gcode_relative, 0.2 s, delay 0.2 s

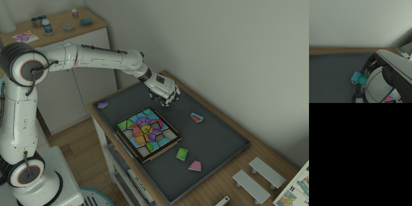R 705 50 42, 10 10 -99, 71 -71 0, 21, tips 24 38 154, 24 96 156, 9 64 89, -14 61 79, -31 59 72. Base. Camera 194 -623 807, 41 61 -68, 82 -58 -3

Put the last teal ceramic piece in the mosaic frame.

G91 G1 X-14.5 Y-23.4 Z-0.1 A0.2 B0.0 C6.8 S5.5
